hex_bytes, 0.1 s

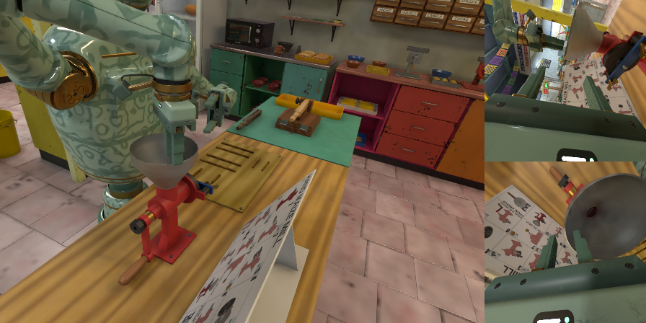R -110 293 494, 0 100 -1, -51 1 86, 30. L -67 314 750, -17 -1 -99, 0 100 -1, 67. Base. Camera 622, 5 51 86, 99 -10 0

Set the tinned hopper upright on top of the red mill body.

87F7AD7BB800800800BAD800800800800800800640800800800
